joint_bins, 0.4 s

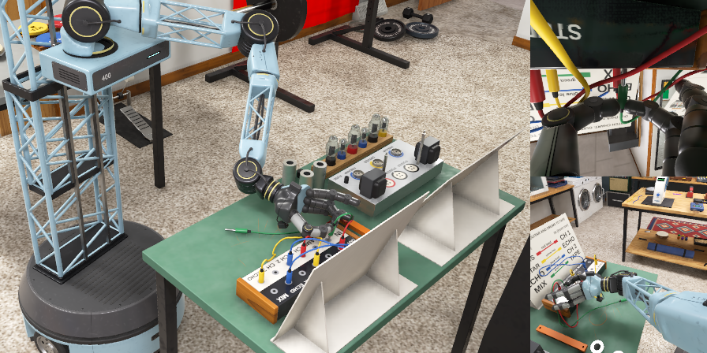R joints -43 94 -55 102 16 -63 -27, 924 -10 109, 98 2 -20, 0 100 6, 5, tips 0 -10 156, 30 95 176, 0 18 159, -30 95 176. Torso joints 642. Base. Camera 1485 -1293 1184, -43 71 -55, 83 55 5

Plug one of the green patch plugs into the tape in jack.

130 125 135 132 127 120 137 0 128 128 128 128 128 128 128 128 128 128 128 128 128 128 128 128
